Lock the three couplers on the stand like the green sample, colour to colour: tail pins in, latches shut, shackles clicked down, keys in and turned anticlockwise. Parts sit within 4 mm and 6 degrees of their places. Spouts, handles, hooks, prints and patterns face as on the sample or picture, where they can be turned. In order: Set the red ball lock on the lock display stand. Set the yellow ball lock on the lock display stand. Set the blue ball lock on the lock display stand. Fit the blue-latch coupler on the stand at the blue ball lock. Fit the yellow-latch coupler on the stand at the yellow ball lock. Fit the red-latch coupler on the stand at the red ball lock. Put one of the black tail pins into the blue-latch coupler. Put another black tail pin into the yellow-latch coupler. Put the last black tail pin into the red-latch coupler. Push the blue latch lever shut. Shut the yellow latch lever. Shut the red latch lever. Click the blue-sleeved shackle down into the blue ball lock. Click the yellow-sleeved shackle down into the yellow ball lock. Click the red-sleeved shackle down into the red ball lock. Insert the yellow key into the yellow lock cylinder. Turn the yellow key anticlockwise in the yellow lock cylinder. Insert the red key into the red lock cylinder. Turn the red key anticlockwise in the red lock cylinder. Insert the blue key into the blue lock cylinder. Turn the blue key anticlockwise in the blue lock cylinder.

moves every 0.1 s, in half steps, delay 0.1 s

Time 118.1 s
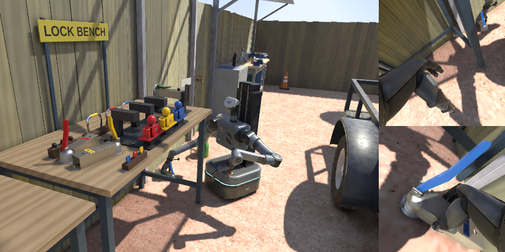C519 R460848880501600500440501420052t517512624i527580625m506581625r484581621e551762915 L573760706501600499598499479088t517506623i528401625m506401625r483401621e678728728

R496460499
R498448498
R498446500
R498452500
R500462500
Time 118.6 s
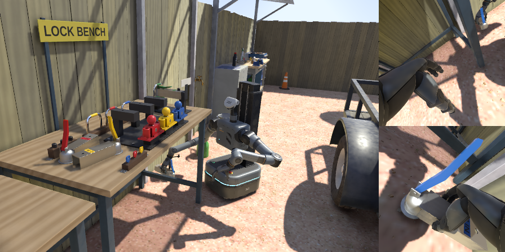C519 R460838880500600500440501420052t517512624i527580625m506581625r484581621e553759920 L573760706501600499598499479088t517506623i528401625m506401625r483401621e678728728

R500468498
R498476500
hold
Rt504535492
hold
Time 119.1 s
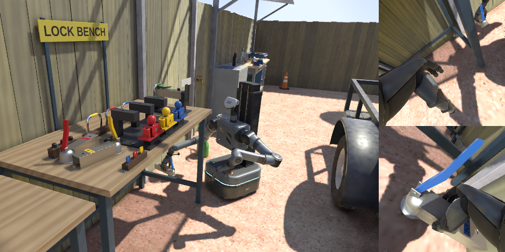C519 R459834880501600500440501420052t517512624i527580625m506581625r484581621e553758921 L573760706501600499598499479088t517506623i528401625m506401625r483401621e678728728

hold
R500490500 L502498500
R500484500 L500494500
R500478500e498486502 L500488500e500486500
R500472500e498476500 L500480500e502476502
